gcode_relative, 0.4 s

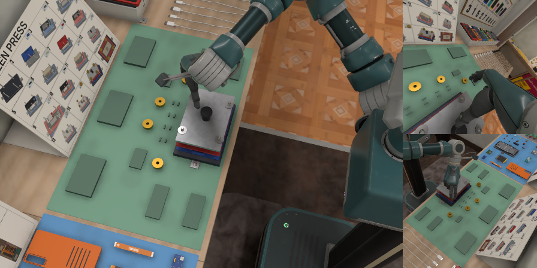R 530 -148 122, -1 0 -100, 49 -87 0, 96, tips 15 -12 123, 24 102 125, 6 105 125, -10 40 66, -21 39 60. Base. Camera 351 498 1051, 11 -48 -87, -97 -26 2

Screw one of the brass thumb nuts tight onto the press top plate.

G91 G1 X41.2 Y32.4 Z-14.3 A0.4 B-0.1 C32.8 S66.4
M100 (thumb) -0.1 10.7 0.5
M100 (index) -0.1 -16.6 0.3
M100 (middle) 0.0 -15.8 0.0
